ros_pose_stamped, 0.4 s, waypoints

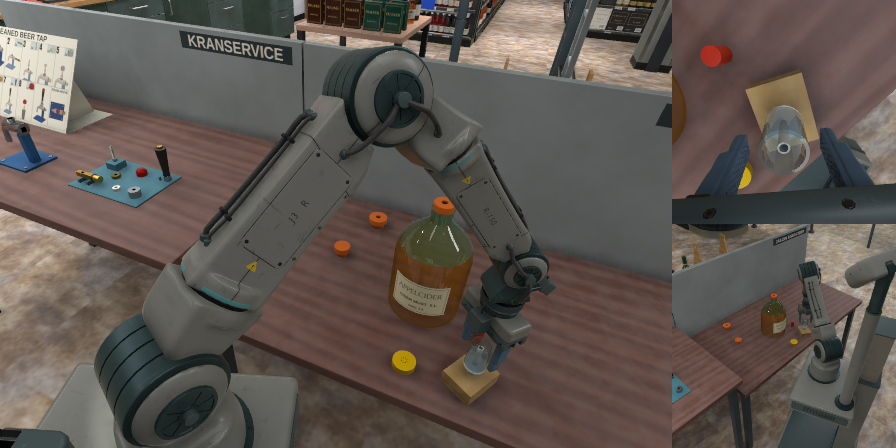R 291 -452 108, 0 1 -100, -89 -45 -1, 63. Camera -188 -193 741, 80 3 -60, 6 -100 3
pose: {position: {x: 0.2913, y: -0.4524, z: 0.1084}, orientation: {x: -0.852, y: 0.524, z: 0.002, w: 0.004}}
gripper: {position: 0.0631}

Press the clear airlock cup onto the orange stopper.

pose: {position: {x: 0.2908, y: -0.4515, z: 0.1056}, orientation: {x: -0.852, y: 0.524, z: 0.002, w: 0.004}}
gripper: {position: 0.0231}
